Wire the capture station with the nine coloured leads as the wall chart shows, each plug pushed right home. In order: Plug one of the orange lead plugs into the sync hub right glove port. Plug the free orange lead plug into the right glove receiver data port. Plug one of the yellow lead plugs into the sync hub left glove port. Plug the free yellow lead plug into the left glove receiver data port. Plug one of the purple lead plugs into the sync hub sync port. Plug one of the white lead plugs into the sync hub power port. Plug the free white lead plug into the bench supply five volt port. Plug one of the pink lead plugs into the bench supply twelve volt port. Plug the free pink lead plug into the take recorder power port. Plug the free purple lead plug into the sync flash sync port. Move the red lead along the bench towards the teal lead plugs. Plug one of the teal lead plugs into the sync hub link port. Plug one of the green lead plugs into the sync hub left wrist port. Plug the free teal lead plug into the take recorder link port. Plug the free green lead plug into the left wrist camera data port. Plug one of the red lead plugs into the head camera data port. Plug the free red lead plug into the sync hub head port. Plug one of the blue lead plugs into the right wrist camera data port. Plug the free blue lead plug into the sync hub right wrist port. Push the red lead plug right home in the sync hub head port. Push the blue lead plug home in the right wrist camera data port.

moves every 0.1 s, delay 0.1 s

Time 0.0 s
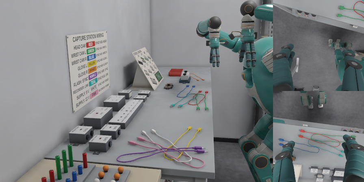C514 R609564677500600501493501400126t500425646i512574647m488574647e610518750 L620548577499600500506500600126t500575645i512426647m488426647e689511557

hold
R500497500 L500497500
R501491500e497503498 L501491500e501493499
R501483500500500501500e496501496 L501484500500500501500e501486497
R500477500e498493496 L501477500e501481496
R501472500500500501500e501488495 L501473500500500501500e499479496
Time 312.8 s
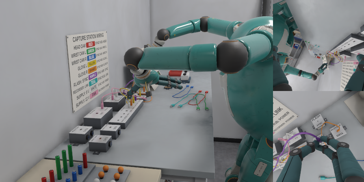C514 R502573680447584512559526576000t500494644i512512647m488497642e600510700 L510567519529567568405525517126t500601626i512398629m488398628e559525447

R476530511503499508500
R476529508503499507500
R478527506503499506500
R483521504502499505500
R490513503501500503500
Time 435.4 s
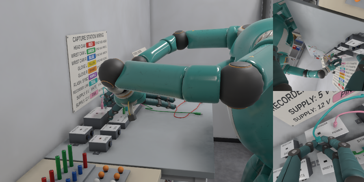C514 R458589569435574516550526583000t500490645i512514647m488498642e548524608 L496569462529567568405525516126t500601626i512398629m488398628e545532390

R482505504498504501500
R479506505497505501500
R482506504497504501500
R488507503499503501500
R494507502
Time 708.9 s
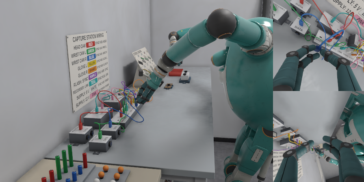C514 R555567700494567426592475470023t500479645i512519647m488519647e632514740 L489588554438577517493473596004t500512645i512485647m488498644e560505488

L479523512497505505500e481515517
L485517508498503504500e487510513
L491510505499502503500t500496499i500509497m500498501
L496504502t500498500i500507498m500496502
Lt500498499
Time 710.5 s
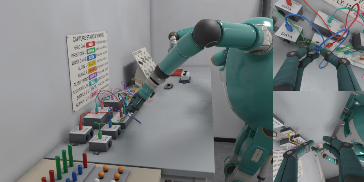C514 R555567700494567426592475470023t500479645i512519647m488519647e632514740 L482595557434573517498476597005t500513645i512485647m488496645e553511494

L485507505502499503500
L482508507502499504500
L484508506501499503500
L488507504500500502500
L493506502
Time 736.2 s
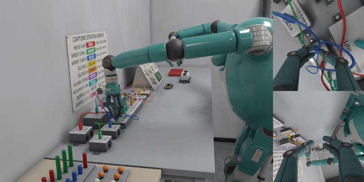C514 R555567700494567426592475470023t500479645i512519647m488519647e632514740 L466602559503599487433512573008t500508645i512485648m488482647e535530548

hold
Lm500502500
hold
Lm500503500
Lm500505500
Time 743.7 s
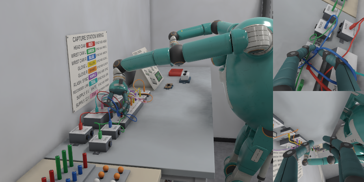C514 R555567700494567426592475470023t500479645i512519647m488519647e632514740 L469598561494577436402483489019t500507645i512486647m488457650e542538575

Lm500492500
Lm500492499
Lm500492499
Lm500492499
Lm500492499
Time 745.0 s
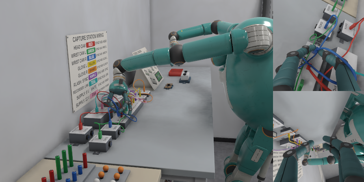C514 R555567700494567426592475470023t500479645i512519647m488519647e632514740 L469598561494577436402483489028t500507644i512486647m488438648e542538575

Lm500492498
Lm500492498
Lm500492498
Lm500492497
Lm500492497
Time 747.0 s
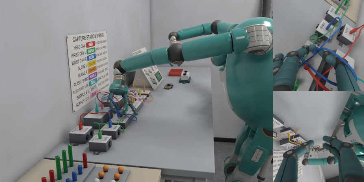C514 R555567700494567426592475470023t500479645i512519647m488519647e632514740 L469599561493576436406473479047t500507645i512485647m488402633e539535569

L500501500500495505500
L500501499500495505500
L500501500501495504500
L500501499500496503500
L500501500500498502500
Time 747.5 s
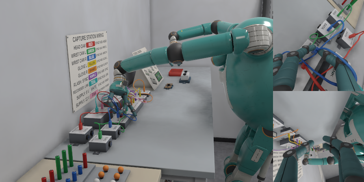C514 R555567700494567426592475470023t500479645i512519647m488519647e632514740 L469599561492576435412465469047t500507645i512485647m488401632e539536569

hold
hold
Li500506498
hold
L500501500
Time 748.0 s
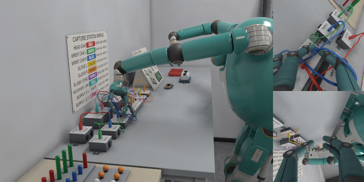C514 R555567700494567426592475470023t500479645i512519647m488519647e632514740 L469599561492576435412464469047t500507645i512485647m488401632e539536569

L500502499
L500502499
hold
L500502500
L500503500
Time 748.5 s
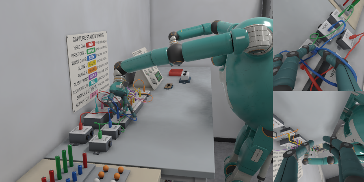C514 R555567700494567426592475470023t500479645i512519647m488519647e632514740 L469600560492576435412464469047t500507645i512485647m488401632e539536569

L500503500
L500503500
hold
hold
L500502501
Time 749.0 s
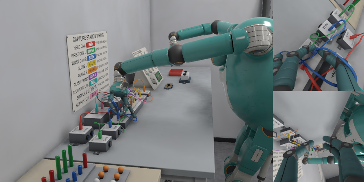C514 R555567700494567426592475470023t500479645i512519647m488519647e632514740 L469601560492576435412464469047t500507645i512485647m488401632e540537571

L500503501
hold
hold
hold
Lt500485491i500503500
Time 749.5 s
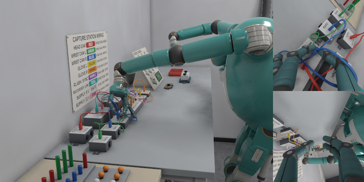C514 R555567700494567426592475471023t500479645i512519647m488519647e632514740 L469601561492576435412464469047t500507645i512485647m488401632e541538572

Li500520491
Lt500483489
Lt500477481i500521490
Lt500472475
Lt500472472
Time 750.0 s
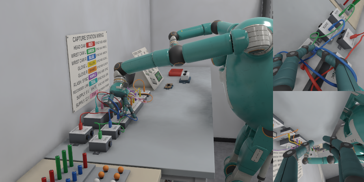C514 R555567700494567426592475471023t500479645i512519647m488519647e632514740 L469601561492576435412464469040t500498638i512482648m488401632e541538572

Lt500476474
Lt500478478
Lt500485489
Lt500514516
L500499500i500516492
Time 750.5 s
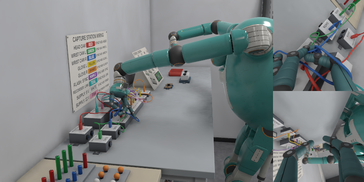C514 R555567700494567426592475470023t500479645i512519647m488519647e632514740 L469602561492576435412464469015t500477620i512489644m488401632e541538572

Lt500515513i500516492e498498498
Lt500516507
Lt500509503
Lt500503502
Lt500499501i500505496
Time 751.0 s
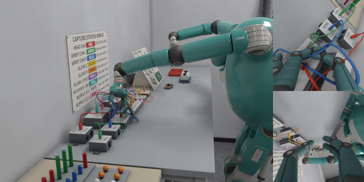C514 R555567700494567426592475470023t500479645i512519647m488519647e632514740 L468601561492576435412464469023t500491627i512501640m488401632e540538571

Lt500498501
Lt500499500
hold
hold
L500499500501500500500t500499499
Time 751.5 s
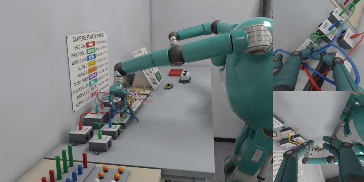C514 R555567700494567426592475470023t500479645i512519647m488519647e632514740 L468601561492576435412464469021t500489627i512500640m488401632e540538571

L501498499502500500500
L503495497504500499500
L505492496507500498500t500499499
L507492495509500498500
L510494494509500499500
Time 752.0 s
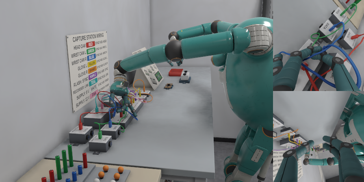C514 R555567700494567426592475471023t500479645i512519647m488519647e632514740 L470598560493582443412468466021t500489626i512501639m488401632e535528555

L512497493509500498500t500499499
L513498493510500498500
L514498493511500498500
L515498493510500498500
L515499493510500498500
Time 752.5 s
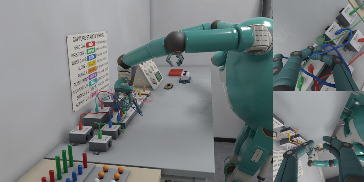C514 R555567700494567426592475471023t500479645i512519647m488519647e632514740 L477597557494590458411476461021t500490626i512501639m488401632e535520535

L514501493510500498500
L514502494509500498500
L514502494508500498500
L514502494509500498500
L515503494509500498500
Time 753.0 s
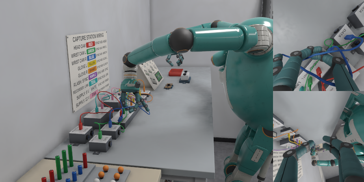C514 R555567700494567426592475470023t500479645i512519647m488519647e632514740 L485598554495596474411485458021t500490626i512501639m488401632e538518519

L513503495507500498500
L509502497506500499500
L505502498
L502501499
hold
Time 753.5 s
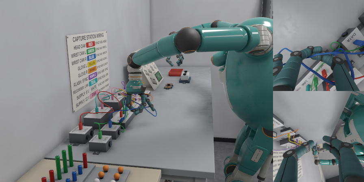C514 R555567700494567426592475470023t500479645i512519647m488519647e632514740 L490599553497599484410490457021t500490626i512501639m488401632e541518512

hold
L503500498501500499500
L506500496502500499500
L510500494502500500500
L514500493503500500500
L515500492504500499500
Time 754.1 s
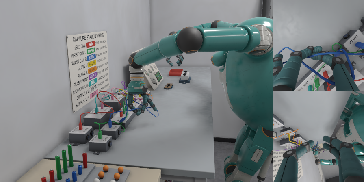C514 R555567700494567426592475470023t500479645i512519647m488519647e632514740 L494599551497599487410492456021t500490626i512501639m488401632e544517507

L515500492504500499500
L515501492503500499500
L515501491503500499500
L515501491
L514502491502500500500
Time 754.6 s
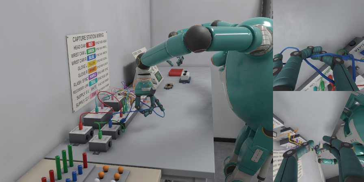C514 R555567700494567426592475470023t500479645i512519647m488519647e632514740 L503599546498600494410495456021t500490626i512501639m488401632e549515498

L514502491502500500500
L515502492502500499500
L515502492502500499500
L514502491502500500500
L511501493
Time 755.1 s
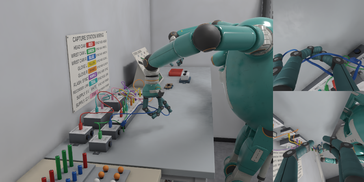C514 R555567700494567426592475470023t500479645i512519647m488519647e632514740 L510600542498600497410497456021t500490626i512501639m488401632e555514491

L507501496501500499500
L503500498
L501500499500500500500
hold
hold
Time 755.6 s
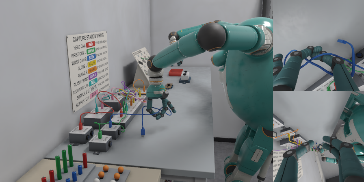C514 R555567700494567426592475470023t500479645i512519647m488519647e632514740 L513601541499600498410498456021t500490626i512501639m488401632e557514489

L501502501
L501505503
L501508505
L502510505
L502510505
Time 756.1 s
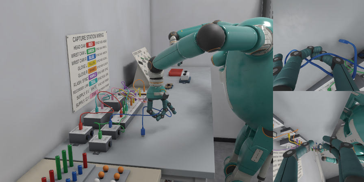C514 R555567700494567426592475470023t500479645i512519647m488519647e632514740 L513603542499600498410498456021t500490626i512501639m488401632e556515490

L502510506
L502510508
L503509510
L503508511
L502508511
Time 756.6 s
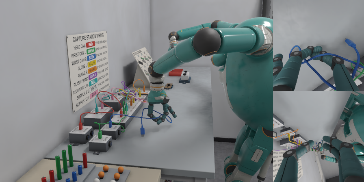C514 R555567700494567426592475470023t500479645i512519647m488519647e632514740 L514609547499600498410498456021t500490626i512501639m488401632e553519493

L502508511
L503507511
L502506509
L501505507
hold
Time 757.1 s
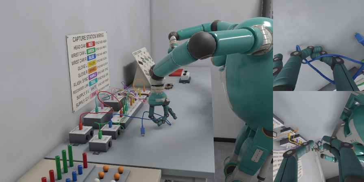C514 R555567700494567426592475470023t500479645i512519647m488519647e632514740 L515613552499600498410498456021t500490626i512501639m488401632e550522497

hold
hold
L501499501t500540520i500463508m500533515
L501498501t500565520m500537515
L500496500
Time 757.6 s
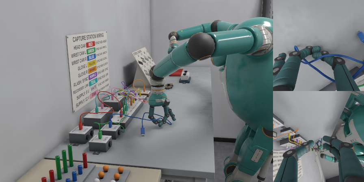C514 R555567700494567426592475470023t500479645i512519647m488519647e632514740 L515612553499600498410498456064t500533646i512473647m488431646e550522497

L499496500t500537502m500518503
L499496500t500515499m500513501
L500497500t500504498m500512500e500495501
L500498501t500492499m500511500
Lt500484500m500511500
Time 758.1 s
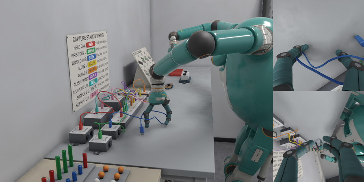C514 R555567700494567426592475470023t500479645i512519647m488519647e632513740 L515611553498600498410498456080t500554646i512465647m488448647e550520497

L499500501t500485500m500511500
L499499501t500490500m500511500
Lt500503500i500501500m500500499
L500499502t500488498i500516498m500512499
Lt500473493i500527493m500522496
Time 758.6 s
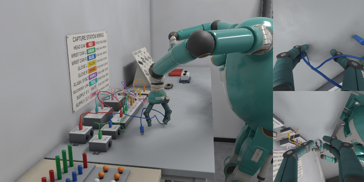C514 R555567700494567426592475471023t500479645i512519647m488519647e632514740 L515610554499600498410498456059t500540646i512469647m488459646e549520498

L499499501t500463488i500531490m500530493
L499499501t500474491i500523493m500523494
L500498502t500490498i500512499m500512498
L500498502t500502504i500504503m500503502
L499498502t500508506i500499504m500497504
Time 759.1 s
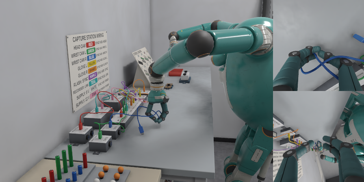C514 R555567700494567426592475470023t500479645i512519647m488519647e632514740 L514610555499600498410498456000t500508639i512498641m488489642e549520498

L499496502t500507505i500498504
L499494503m500497503
L499492503t500503502
L499492504i500500501
L498492504t500502501
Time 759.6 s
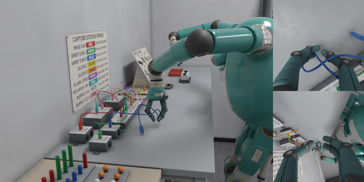C514 R555567700494567426592475470023t500479645i512519647m488519647e632514740 L514606556499600498410498456009t500516644i512496645m488485646e549519499

L499492504m500499500
L499493503
L499495502t500501501i500499501
L499497501
hold
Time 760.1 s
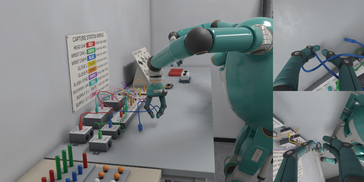C514 R555567700494567426592475470023t500479645i512519647m488519647e632514740 L513603558499600498410498456011t500518645i512495646m488484646e548517499

hold
hold
L500501500t500503500i500497501m500498501
L500501501t500512501i500482502m500487502
L501502501t500523501i500469501m500477501
L501503501t500523500i500469500m500476500
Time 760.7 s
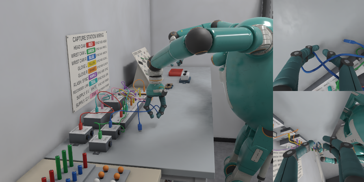C514 R555567700494567426592475470023t500479645i512519647m488519647e632514740 L513603558499600498410498456026t500525646i512486648m488477647e548518500

L501503501t500517499i500475498m500483499
L500503501t500508499
L500503501i500491499
L501503501
L501503501i500499500
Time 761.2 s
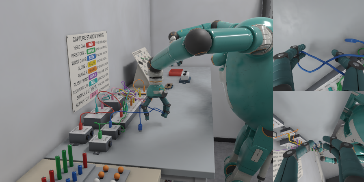C514 R555567700494567426592475470023t500479645i512519647m488519647e632514740 L513605559499600498410498456072t500545645i512455646m488456647e548519500

hold
L500503500i500501500
L501503501
L501503501
L501503501
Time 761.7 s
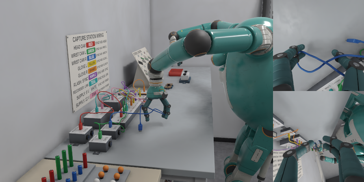C514 R555567700494567426592475470023t500479645i512519647m488519647e632514740 L514606559499600498410498456072t500545645i512456647m488456647e547519501

L500503500
L500503500
L501502501
L501502501
L500502501
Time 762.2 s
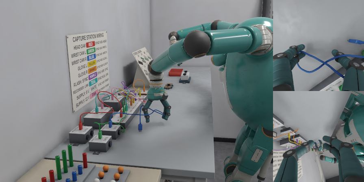C514 R555567700494567426592475470023t500479645i512519647m488519647e632514740 L514608559499600498410498456072t500545645i512456647m488456647e547520501

L500502500
hold
hold
hold
L499500503
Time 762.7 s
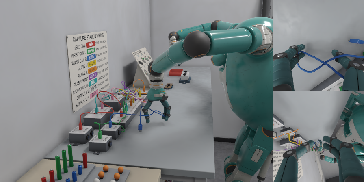C514 R555567700494567426592475470023t500479645i512519647m488519647e632514740 L514609559499600498410498456072t500545645i512456647m488456647e547521501

L498501505
L497501507
L496501509
L496501509
L497500508
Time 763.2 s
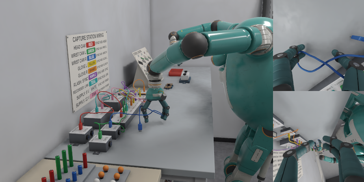C514 R555567700494567426592475470023t500479645i512519647m488519647e632514740 L512609563499600498410498456072t500545645i512456647m488456647e545522504

L498497506
L499494503
L500492500
L500490499
L500490499
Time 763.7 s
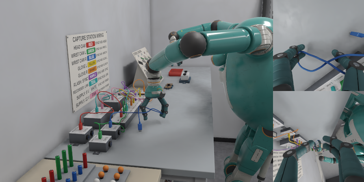C514 R555567700494567426592475470023t500479645i512519647m488519647e632514740 L511605565499600498410498456072t500545645i512456647m488456647e545520505

L501490499
L501490498
L501489497
L502488496
L503488495
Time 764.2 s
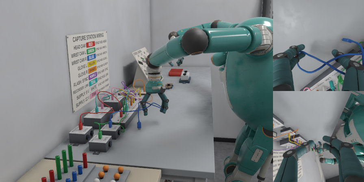C514 R555567700494567426592475470023t500479645i512519647m488519647e632514740 L512600563499600498410498456072t500545645i512456647m488456647e546517503

L503489496
L502491497e502492497
hold
L500499499
Lt500499500
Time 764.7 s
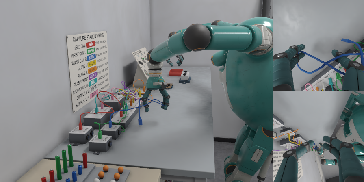C514 R555567700494567426592475470023t500479645i512519647m488519647e632514740 L513596562499600498410498456072t500545645i512456647m488456647e547514501

hold
hold
hold
hold
hold
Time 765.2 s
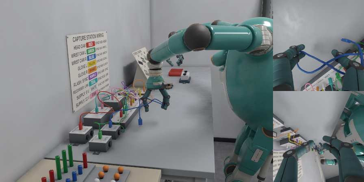C514 R555567700494567426592475470023t500479645i512519647m488519647e632514740 L513596562499600498410498456072t500545645i512456647m488456647e547514501

hold
hold
Lt500501500
L501502500
L502506500
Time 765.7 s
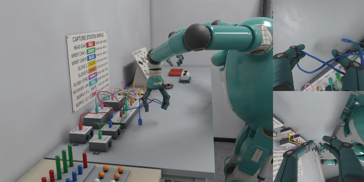C514 R555567700494567426592475470023t500479645i512519647m488519647e632514740 L513596562499600498410498456072t500545645i512456647m488456647e547515501

L504510501
L505513501
L506513503
L506512506
L505511508
